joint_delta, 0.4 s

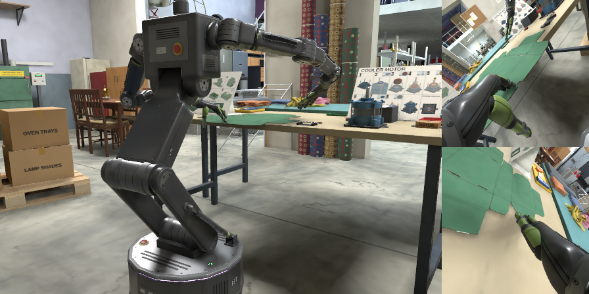R joints 75 45 -88 42 124 -65 -77, 584 -380 825, -2 -5 -100, 47 88 -6, 29, tips 56 104 74, 27 143 97, 5 154 102, -18 145 98, -40 123 85. L joints 13 40 -71 135 -12 -61 48, 286 22 777, 21 -15 -97, -78 58 -26, 96, tips 15 12 123, 21 -102 125, 4 -107 125, -12 -107 122, -28 -104 102. Torso joints 397. Base. Camera -1125 -916 968, 83 53 -18, 54 -84 -1

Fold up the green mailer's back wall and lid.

R500499500498500499499500t500500500i500500500m500500500r500500500l500499500 L500498499489505503500500t500499501i500496499m500500501r500500500l499500500 B500500500
